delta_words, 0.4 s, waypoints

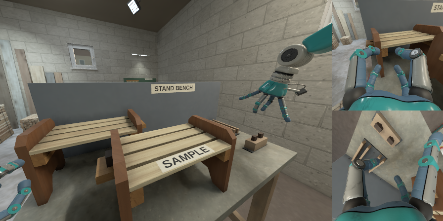R 412 123 472, -14 95 27, -89 0 -46, 50, tips 0 -31 123, 94 0 111, 0 32 123, -94 0 111. L -293 168 160, -20 3 98, 72 -68 17, 48, tips 0 31 123, 31 0 123, 0 -31 124, -31 0 123. Base. Head -35 15. Camera 328, 0 26 97, 100 0 0

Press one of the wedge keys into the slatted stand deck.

R right 76 down 101 away 36 tipaway 0 close 1i503500497m500500500r497500497 L right 0 close 1t500500500i500500500m500500500r500500500 B500500500
